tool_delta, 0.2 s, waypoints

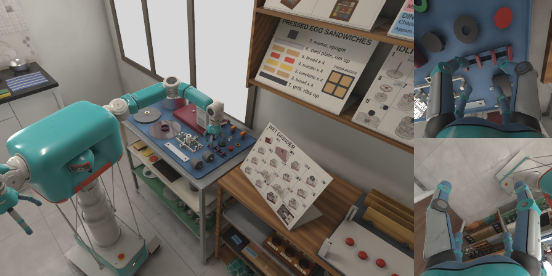R -583 699 474, 0 100 0, 54 0 84, 126, tips 0 -73 123, 72 0 123, 0 72 123, -72 0 123. L 40 954 1157, -1 100 -1, 95 0 -32, 66, tips 0 40 123, 40 0 123, 0 -39 123, -40 0 123. Base. Camera 1035, 0 63 78, 100 0 0

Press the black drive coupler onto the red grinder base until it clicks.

R500499501500500500500r500500500 L551518520499500479500t500500501i500500500m500500500r500500500 B500500501
